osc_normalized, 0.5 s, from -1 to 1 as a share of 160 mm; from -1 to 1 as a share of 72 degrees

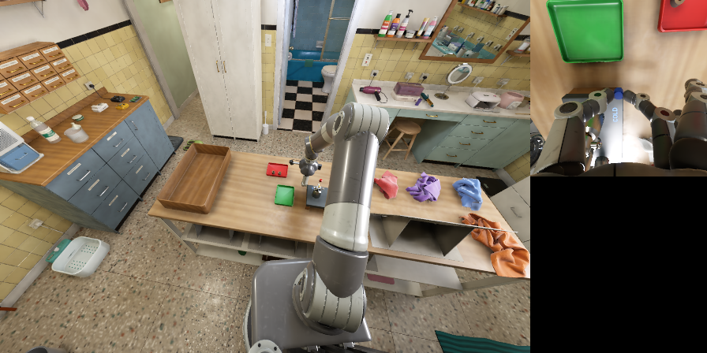R 640 -118 105, 0 0 -100, 95 -32 0, 14, tips 0 -20 176, 30 113 167, 0 17 177, -30 112 167. Base. Camera 17 152 924, 63 -4 -77, -7 -100 0

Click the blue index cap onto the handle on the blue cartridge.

[-0.288, -0.227, 0.576, -0.002, 0.000, -0.006, 1.00, 0.000, 0.000, 0.000, 0.000, -0.069, 0.039, 0.000, 0.000, 0.000, 0.000, -0.075, 0.038, 0.000, 0.000, 0.000]
